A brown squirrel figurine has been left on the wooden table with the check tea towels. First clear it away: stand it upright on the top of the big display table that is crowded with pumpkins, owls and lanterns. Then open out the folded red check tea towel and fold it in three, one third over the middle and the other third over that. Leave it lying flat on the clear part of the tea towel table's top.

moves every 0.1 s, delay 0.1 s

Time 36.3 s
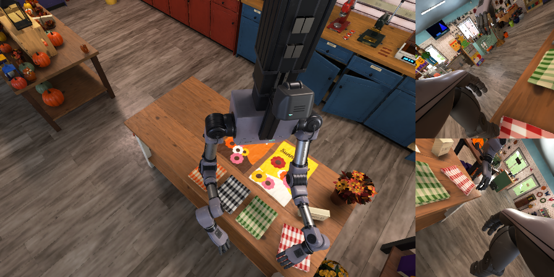C556 R515822303487597477586500449068t515505624i524588625m505588625r486588622l463588609e502798400 L607845290484599493591517539070t515496625i524411626m505410625r485410622l463411609e623788377

L507517501497499493500t500494500i499506500m500506500r501506500l502507501
L511528503496499488500t500491500i500504500m500505500
L513535504495499485500t500496500i500504500m500505500r500505500l501504500
L512535503495499487500t500496500i500505500m500505500r500505500l501503500
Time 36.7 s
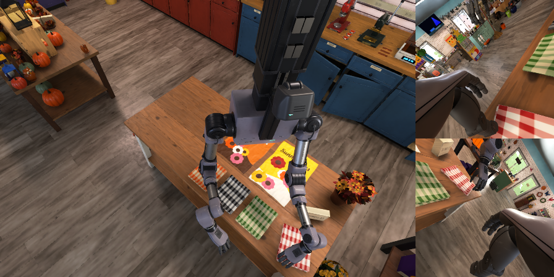C556 R515822303487597478586500449068t515505624i524588625m505588625r486588622l463588609e502798400 L612856290499599488592505539058t515489625i524416626m505416625r486417622l465418610e621789379

L509531502496499491500t500497500
L505525501498499495500t500496500i500502500m500501500
L501518500t501486498i500507499m500504499
L500512500t500500499i500501500m500501500
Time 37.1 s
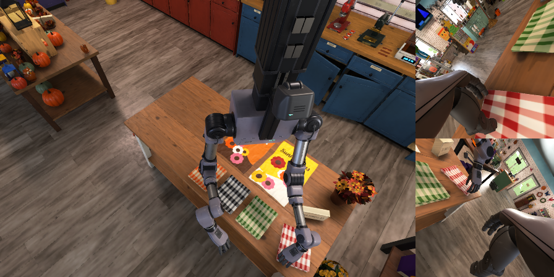C556 R515822303487597477586500449068t515505624i524588625m505588625r486588622l463588609e502798400 L615866291508599485592499540051t515485625i523420626m505419625r486420622l465420610e620789379

L500508500t500503500
hold
L500503501i500497500
L500503501500500499500
hold
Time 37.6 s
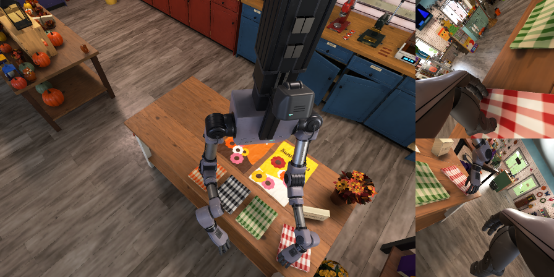C556 R515822303487597477586500450068t515505624i524588625m505588625r486588622l463588609e502798400 L615868291508599485592499540049t515485624i523423625m505421625r486420622l465420610e621788377

Li500497501
Li500496501
L500500501
L500498501
Li500496500
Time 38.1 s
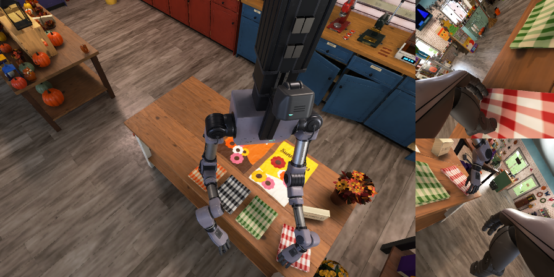C556 R515822303487597478586500450068t515505624i524588625m505588625r486588622l463588609e502798400 L615868290508598484592499540050t515486624i523421626m505421625r486420622l465420610e620788377

hold
hold
L501500501i500499500
L502500502i500500501
L504500502i500501500
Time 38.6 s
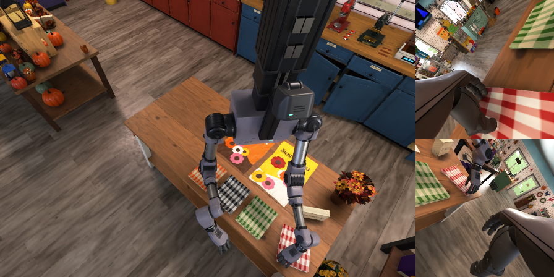C556 R515822303487597477586500449068t515505624i524588625m505588625r486588622l463588609e502798400 L615868291509598485592498540051t515486624i524418625m505421625r486420622l465420610e620789378

L506500502
L507500503i500503499
L507500503i500502500
L505500502
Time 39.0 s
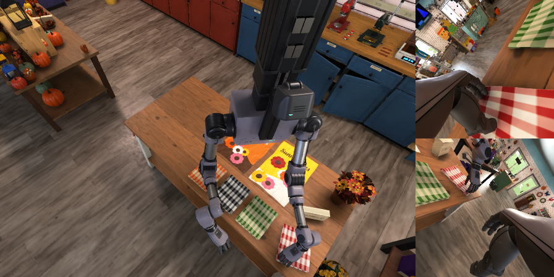C556 R515822303487597477586500450068t515505624i524588625m505588625r486588622l463588609e502798400 L617868292509598485592498540050t515486624i523420625m505421625r486420622l465420610e622789379

L503499501
hold
hold
hold
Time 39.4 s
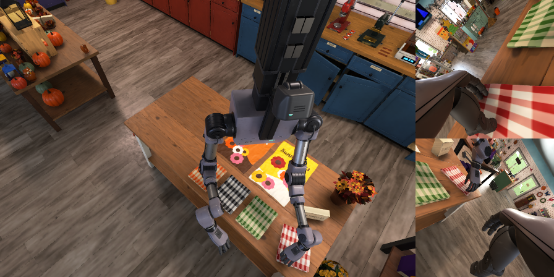C556 R515822303487597478586500449068t515505624i524588625m505588625r486588622l463588609e502798400 L618867292509598485592498540050t515486624i523421626m505421625r486420622l465420610e622790380

L498499499
L496498498
L492498496
L491499496
L493501497
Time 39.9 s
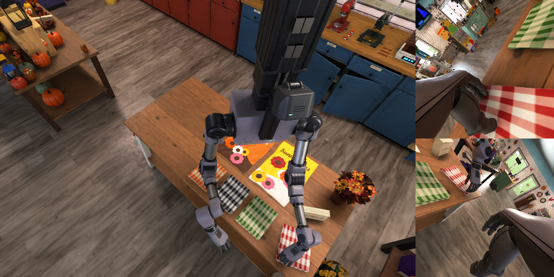C556 R515822303487597478586500449068t515505624i524588625m505588625r486588622l463588609e502798400 L617867292509598485592498540050t515486624i523421626m505421625r486420622l465420610e621789379

L496503498
hold
L500502500
L501501501
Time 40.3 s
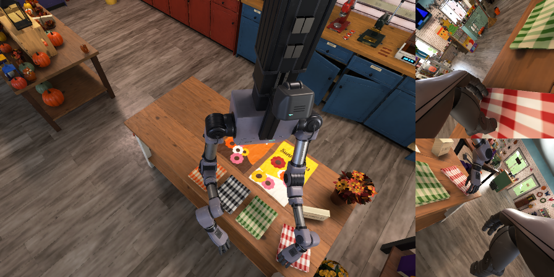C556 R515822303487597477586500449068t515505624i524588625m505588625r486588622l463588609e502798400 L615867291509598485592498540050t515486624i523421626m505421625r486420622l465420610e620789378

L503501502
L505501503
L506500503
L506500503
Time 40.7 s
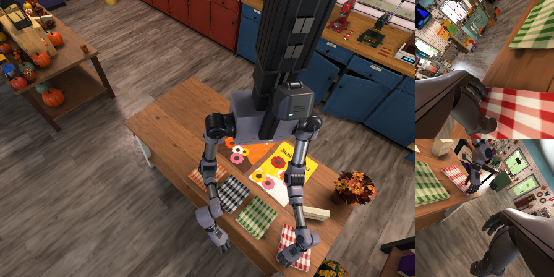C556 R515822303487597477586500449068t515505624i524588625m505588625r486588622l463588609e502798400 L616868291509598485592498540050t515486624i523420626m505421625r486420622l465420610e621789378

L505501502
L503501501
Li500501499
hold
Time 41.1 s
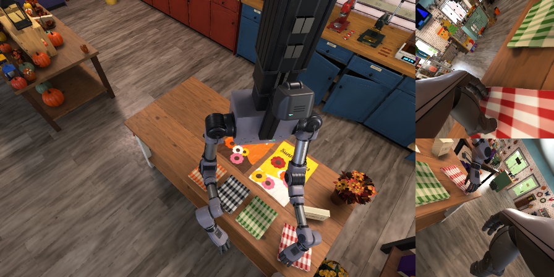C556 R515822303487597477586500449068t515505624i524588625m505588625r486588622l463588609e502798400 L618868292509598485592498540051t515486624i523420626m505421625r486420622l465420610e622789379

hold
L501499500i500501500
L502499501
L503500501
L503500501
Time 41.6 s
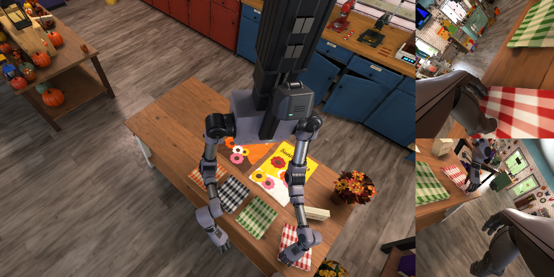C556 R515822303487597478586500450068t515505624i524588625m505588625r486588622l463588609e502798400 L618868292509598485592498540050t515486624i523421625m505421625r486420622l465420610e622790379

L502499501i500499501
hold
hold
hold
L498499499
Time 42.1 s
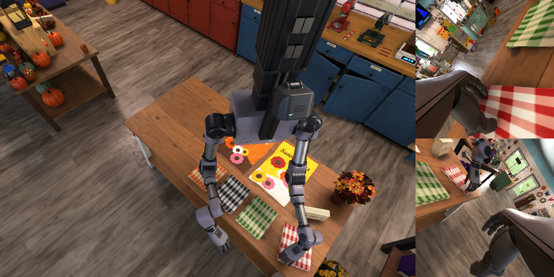C556 R515822303487597478586500449068t515505624i524588625m505588625r486588622l463588609e502798400 L619867293509598485592498540050t515486624i523420626m505421625r486420622l465420610e623790380

L497498498
L495498497
L493499497
L495501498
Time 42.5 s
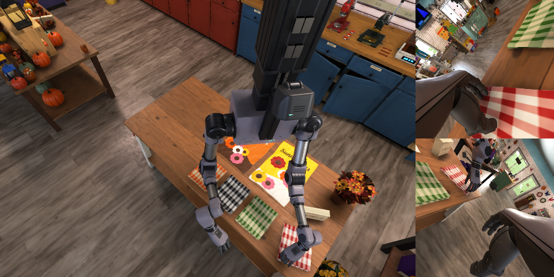C556 R515822303487597477586500449068t515505624i524588625m505588625r486588622l463588609e502798400 L618867292509598485592498540050t515486624i523420626m505421625r486420622l465420610e622789379

L497503499
hold
L500501500
L502501501
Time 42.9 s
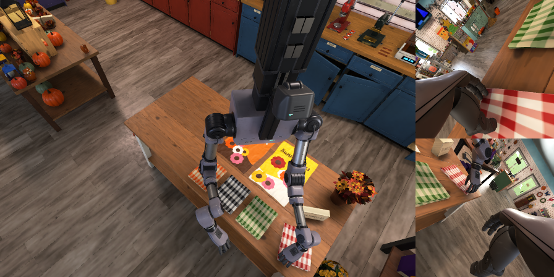C556 R515822303487597477586500449068t515505624i524588625m505588625r486588622l463588609e502798400 L616868291509598485592498540050t515486624i523421626m505421625r486420622l465420610e621789378

L504501502i500500499
L505500502
L506500503
L507500503i500501500
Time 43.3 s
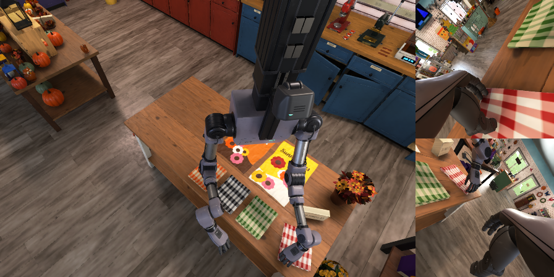C556 R515822303487597477586500449068t515505624i524588625m505588625r486588622l463588609e502798400 L617868292509598485592498540050t515486624i523420625m505421625r486420622l465420610e622789379

L506501503
hold
L501500500
hold
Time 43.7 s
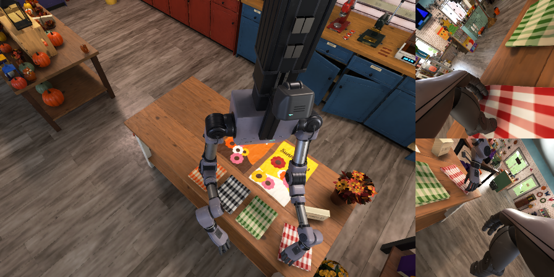C556 R515822303487597478586500450068t515505624i524588625m505588625r486588622l463588609e502798400 L620868293509598485592498540050t515486624i523421625m505421625r486420622l465420610e623790380

hold
L498498500
L496496499
L493497497
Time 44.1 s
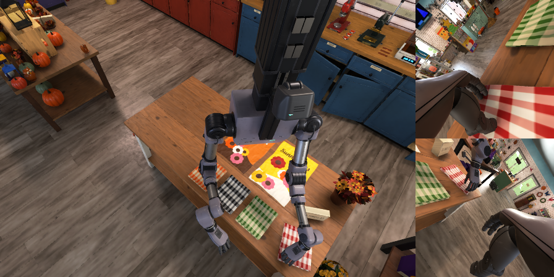C556 R515822303487597478586500449068t515505624i524588625m505588625r486588622l463588609e502798400 L619867293509598485592498540050t515486624i523421625m505421625r486420622l465420610e623790380

L493500496
L494502497
L497503499
L499503500
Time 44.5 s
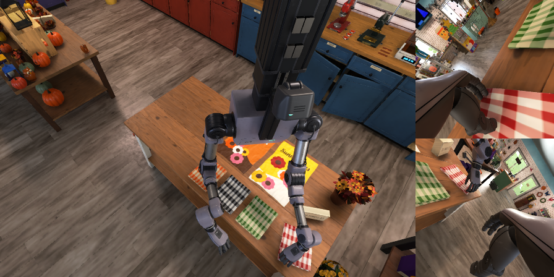C556 R515822302487597477586500449068t515505624i524588625m505588625r486588622l463588609e502798400 L617867292509598485592498540050t515486624i523421625m505421625r486420622l465420610e622789379

L501502500
L502501501
L504500502i500499501
L506500503
